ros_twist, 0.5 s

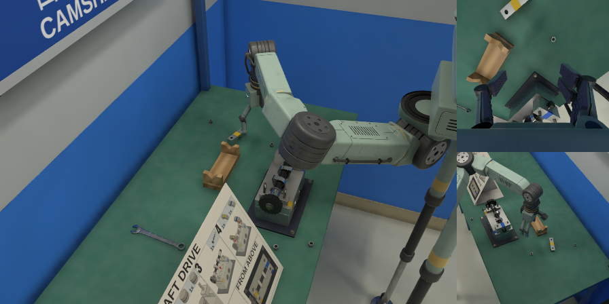R 656 -60 146, -1 0 -100, -79 -61 1, 95. Base. Camera 354 908 945, 29 -68 -67, -93 -37 -3

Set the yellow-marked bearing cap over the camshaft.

twist: {linear: {x: 0.173, y: -0.123, z: -0.088}, angular: {x: 0.02, y: 0.00, z: 0.79}}
gripper: {position: 0.095}
cmd_vel: {linear: {x: 0.000, y: 0.000}, angular: {z: 0.000}}
